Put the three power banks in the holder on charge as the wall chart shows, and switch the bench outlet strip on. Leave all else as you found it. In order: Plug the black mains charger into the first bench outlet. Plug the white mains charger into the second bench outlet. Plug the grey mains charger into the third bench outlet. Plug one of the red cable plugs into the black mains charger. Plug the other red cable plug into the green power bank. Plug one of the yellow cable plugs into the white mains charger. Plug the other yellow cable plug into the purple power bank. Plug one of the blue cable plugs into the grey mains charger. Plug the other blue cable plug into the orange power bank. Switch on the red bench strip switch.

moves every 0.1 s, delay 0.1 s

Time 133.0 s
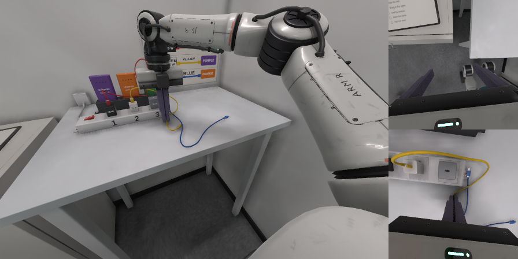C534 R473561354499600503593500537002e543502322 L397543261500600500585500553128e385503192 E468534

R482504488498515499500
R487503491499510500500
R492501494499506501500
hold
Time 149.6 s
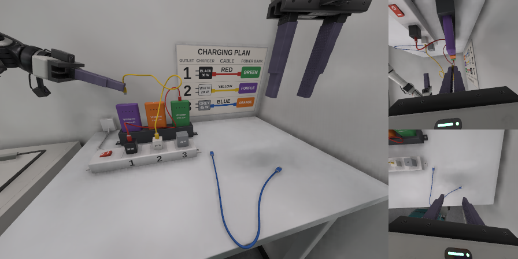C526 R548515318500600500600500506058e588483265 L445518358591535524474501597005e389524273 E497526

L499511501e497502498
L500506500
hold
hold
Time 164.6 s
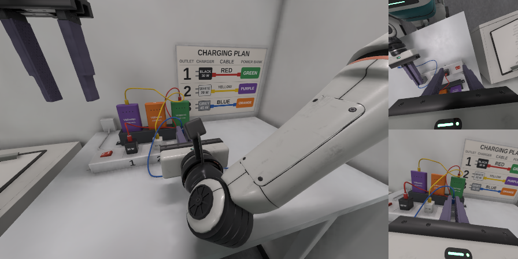C526 R491544340475507596597500525011e562488280 L443515312500600500400500494059e410483256 E497526

hold
R500501501500500500500
hold
hold
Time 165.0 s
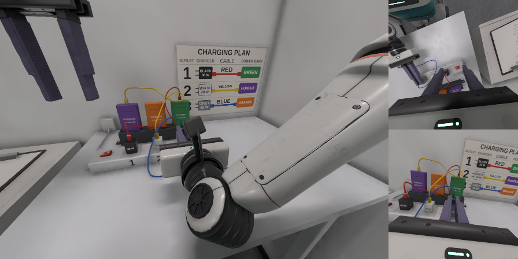C526 R491544340475507597597500525011e563488279 L443515312500600500400500494059e410483255 E497526

R500501501500500500514
hold
hold
hold
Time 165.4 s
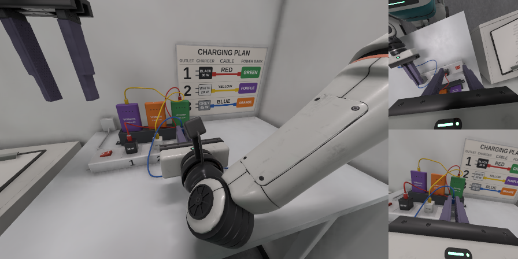C526 R491544340475507597597500525011e563488280 L443515312500600500400500494059e410483255 E497526

hold
hold
R500499499499500500500
R502494492498500499500
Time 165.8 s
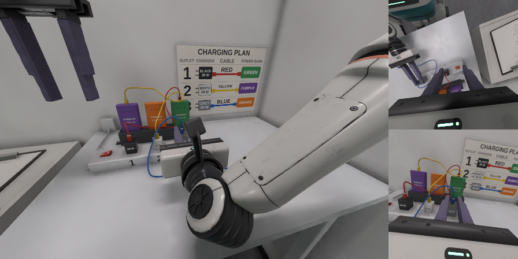C526 R491544340475508597597500525025e563488280 L443515312500600500400500494059e410483255 E497526

R505487483495499498500e515486483
R511481476489495496500e542481469
R517478473482491494504e570487460
R518482478479486493500e583508468
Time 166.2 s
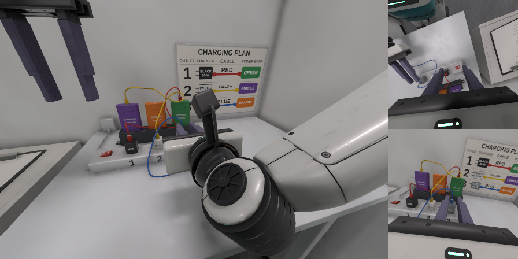C526 R494538332471521594596499529025e572483272 L443515312500600499400500494059e410483255 E497526

R517487486479482491506e576521476
R516492493480482490500e556522481
R514493496482482490503e536522491
R515497497483482489500e523524505
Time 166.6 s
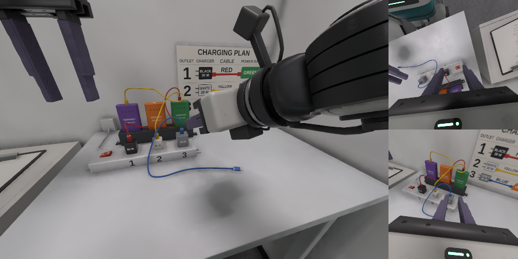C526 R502533327456551573585499552031e603489260 L443515312500600500400500494059e410483255 E497526

R517501497482482487500
R518504496482482484500
R518506494483481482500
R519508494485481481500
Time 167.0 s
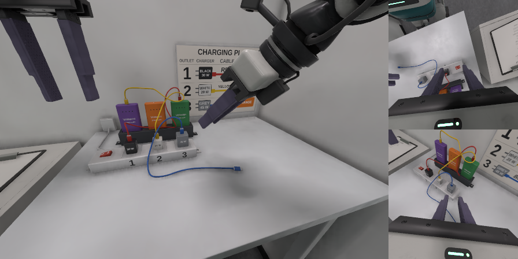C526 R509532325453577544568500573031e609497264 L443515312500600500400500494059e410483255 E497526

R520509495486482481500
R520512495487482479500
R520514495489482478500
R520519495491483478500
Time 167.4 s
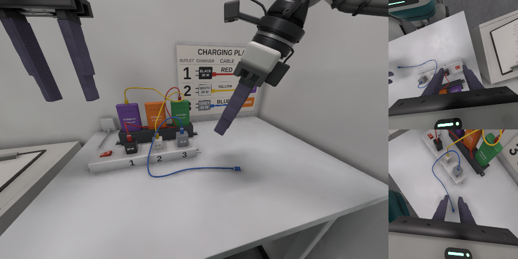C526 R518537323471594515545500589031e600496273 L443515312500600500400500494059e410483255 E497526

R521526495492483477500
R520532495494485479500
R516537494496489483500e488503509
R511533495498492489500e494503506
